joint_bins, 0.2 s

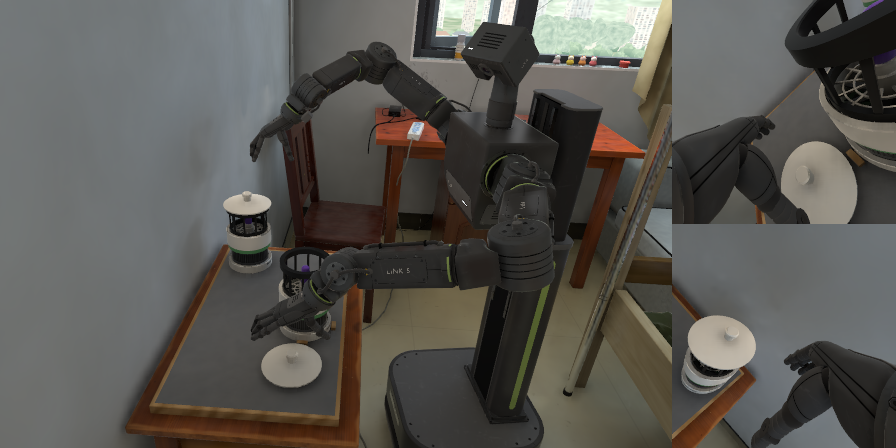R joints 129 34 -124 94 -91 57 -120, 601 -148 284, 0 0 -100, 100 0 0, 81, tips 13 -10 103, 18 89 104, 3 90 105, -11 90 102, -24 88 86. L joints 101 69 -117 97 76 -39 26, 562 362 97, 0 0 -100, -98 17 0, 81, tips 13 30 91, 17 -108 91, 3 -109 92, -10 -109 89, -25 -102 73. Torso joints 619. Base. Camera 572 1109 742, -11 -88 -46, -99 10 3

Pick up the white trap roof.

128 128 128 128 128 128 128 255 128 128 128 128 128 128 128 128 128 128 128 128 128 128 128 127 127 127 127 127 130 129 255 128 122 132 128 136 134 128 134 133 128 134 133 129 136 136 128 128 128 128
